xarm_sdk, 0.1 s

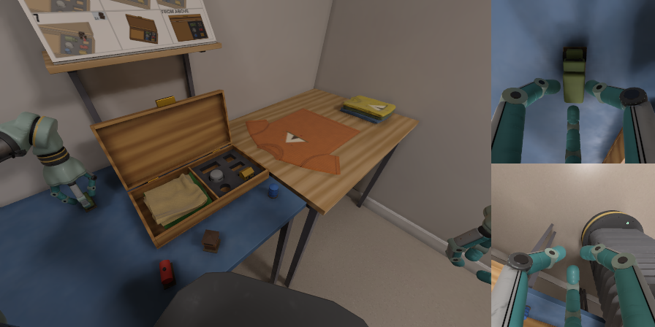R 361 -332 161, 0 0 -100, -87 50 0, 23, tips 0 -20 147, 17 9 146, -17 9 146. L 363 620 41, -7 -2 -100, 100 1 -7, 38, tips 0 26 147, 24 -14 146, -23 -13 147. Base. Head 15 40. Camera 106 23 526, 74 20 -64, 26 -97 0
right.set_servo_cartesian([361.2, -332.3, 160.8, 179.9, 0.2, -119.8])
right.set_gripper_position(136)
right.move_thumb(0.0, -19.6, 146.6)
right.move_index(16.7, 9.3, 146.2)
right.move_middle(-16.9, 9.4, 146.2)
left.set_servo_cartesian([362.9, 619.6, 41.4, -176.0, 1.0, 90.9])
left.set_gripper_position(225)
left.move_thumb(0.0, 26.2, 146.5)
left.move_index(23.7, -13.8, 146.4)
left.move_middle(-23.3, -13.2, 146.6)
base.move(0.0, 0.0, 0.0)
head.move(14.9, 39.9)

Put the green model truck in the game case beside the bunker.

right.set_servo_cartesian([361.0, -332.4, 160.8, 179.9, 0.3, -119.8])
right.set_gripper_position(137)
right.move_thumb(0.0, -19.5, 146.6)
right.move_index(16.8, 9.5, 146.2)
right.move_middle(-17.5, 10.0, 146.0)
left.set_servo_cartesian([363.4, 619.3, 36.6, -176.1, 1.0, 91.0])
left.set_gripper_position(87)
left.move_thumb(0.0, 16.8, 146.5)
left.move_index(15.3, -8.8, 146.3)
left.move_middle(-14.9, -8.2, 146.6)
